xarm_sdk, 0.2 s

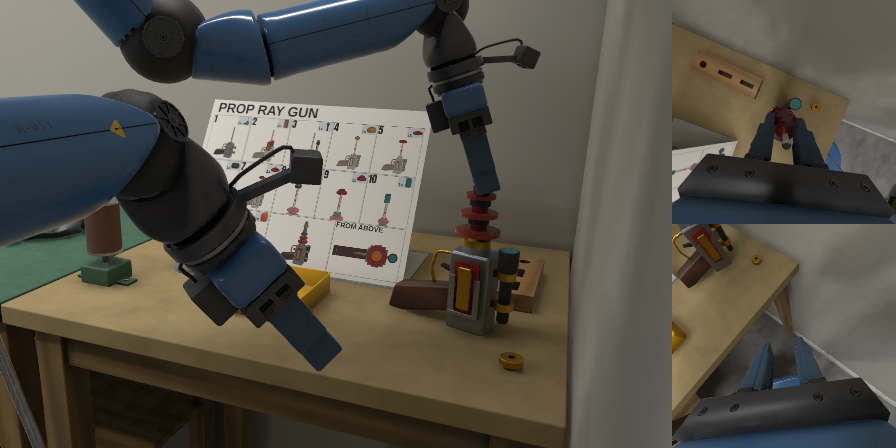R 327 -130 116, 61 -5 -79, -9 -100 0, 31. L 651 -2 204, 26 -22 -94, -65 -76 0, 28. Base. Camera 90 -549 356, 51 82 -27, 85 -52 2
right.set_servo_cartesian([326.9, -130.5, 116.0, -179.9, -38.1, -5.2])
right.set_gripper_position(285)
left.set_servo_cartesian([650.9, -1.9, 204.3, 179.9, -19.8, -40.2])
left.set_gripper_position(249)
base.move(0.0, 0.0, 0.0)

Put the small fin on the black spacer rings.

right.set_servo_cartesian([326.7, -130.5, 116.0, -179.9, -38.1, -5.2])
left.set_servo_cartesian([651.1, -1.9, 204.4, 179.9, -19.9, -40.2])
left.set_gripper_position(411)
base.move(-0.1, 0.0, 0.0)
